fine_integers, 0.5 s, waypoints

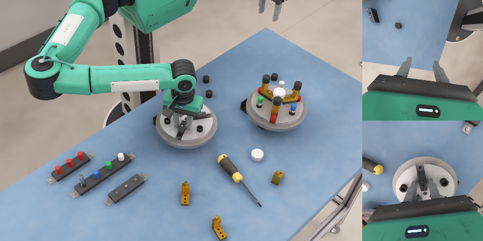R 519 -282 90, -1 0 -100, -85 -52 0, 30. L 394 238 198, 0 0 -100, -100 0 0, 56. Base. Camera 1193 -872 1116, -50 43 -75, 66 75 0
51948,-28243,9017,27423,-15327,-114,2984,39415,23815,19798,-22233,22164,-39,5584,0,0,0

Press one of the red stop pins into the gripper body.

50973,-30248,11621,26799,-16401,-149,2984,39450,23830,19782,-22232,22161,-33,5584,-6,-3,0
